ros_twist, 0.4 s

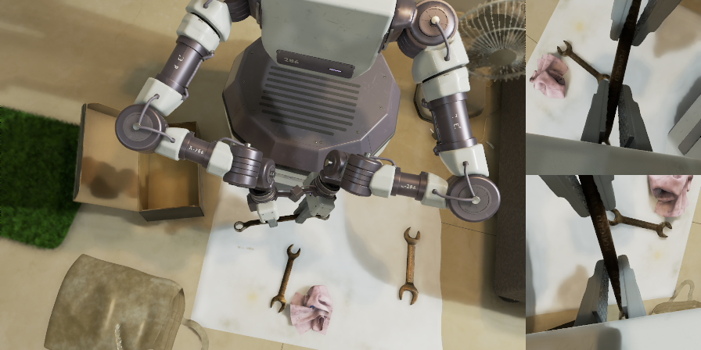R 431 -13 162, 21 26 -94, 88 38 30, 15. L 405 48 163, 43 -33 -84, -88 -37 -30, 15. Camera 740 37 1233, -38 -10 -92, -26 97 0

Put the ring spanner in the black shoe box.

right_twist: {linear: {x: 0.000, y: 0.000, z: 0.000}, angular: {x: 0.00, y: 0.00, z: 0.00}}
right_gripper: {position: 0.000}
left_twist: {linear: {x: 0.000, y: 0.000, z: -0.001}, angular: {x: 0.00, y: 0.01, z: 0.00}}
left_gripper: {position: 0.050}
